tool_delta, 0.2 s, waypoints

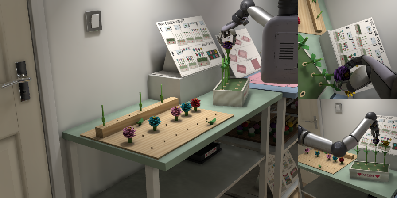R 380 274 1921, 8 98 19, -95 1 32, 42, tips 12 11 104, 20 65 105, 5 66 105, -8 36 47. Base. Camera 1311, -1 27 96, 100 5 0

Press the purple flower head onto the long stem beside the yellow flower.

R500501505500500500485t503534490i498483496m500484496r500499501 B500500500
